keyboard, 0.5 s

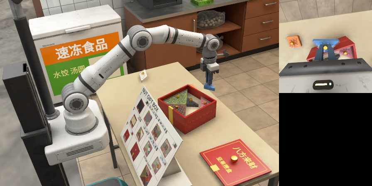R 297 822 1319, 1 100 1, 30 0 -95, 12. Base. Camera 983, -5 55 84, 100 9 0

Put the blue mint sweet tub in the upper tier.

> a70 r12 s98 e42 x12
